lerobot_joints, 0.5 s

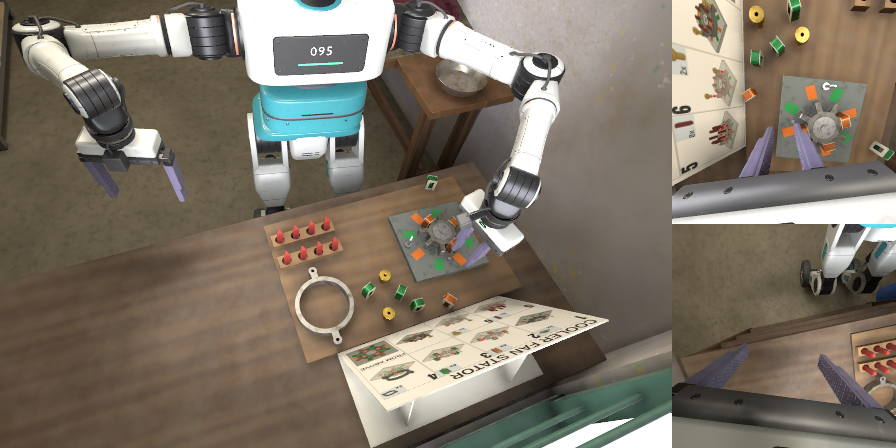R joints 115 81 -96 115 -78 105 -134, 359 -391 194, 0 0 -100, 18 98 0, 128. L joints 98 43 -100 78 -83 88 -34, 545 284 103, -1 0 -100, -93 -37 1, 36. Torso joints 308. Base. Camera 898 -137 900, -50 15 -85, 17 98 8
{"right_j1.pos": 115.0, "right_j2.pos": 80.7, "right_j3.pos": -95.8, "right_j4.pos": 115.2, "right_j5.pos": -78.1, "right_j6.pos": 105.2, "right_j7.pos": -134.0, "right_grip.pos": 100, "left_j1.pos": 98.1, "left_j2.pos": 42.8, "left_j3.pos": -99.6, "left_j4.pos": 77.7, "left_j5.pos": -82.8, "left_j6.pos": 87.8, "left_j7.pos": -34.1, "left_grip.pos": 28, "t1.pos": 307.7, "forward.pos": 0.0, "left.pos": 0.0, "turn_left.pos": 0.0}

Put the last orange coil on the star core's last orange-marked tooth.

{"right_j1.pos": 115.0, "right_j2.pos": 80.7, "right_j3.pos": -95.8, "right_j4.pos": 115.2, "right_j5.pos": -78.0, "right_j6.pos": 105.2, "right_j7.pos": -134.1, "right_grip.pos": 100, "left_j1.pos": 97.9, "left_j2.pos": 37.8, "left_j3.pos": -100.7, "left_j4.pos": 70.5, "left_j5.pos": -81.7, "left_j6.pos": 87.1, "left_j7.pos": 22.0, "left_grip.pos": 28, "t1.pos": 307.1, "forward.pos": 0.0, "left.pos": 0.0, "turn_left.pos": 0.0}
